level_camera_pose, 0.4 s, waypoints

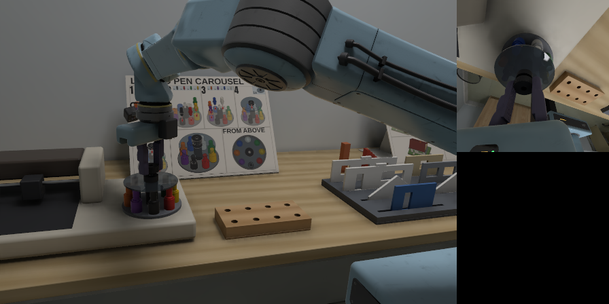R -133 229 664, 0 100 -1, 55 1 83, 27. Camera 358, 1 29 96, 100 -4 0
R467557416500600499555501583027

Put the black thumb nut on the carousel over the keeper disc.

R468558416499600499582501558000
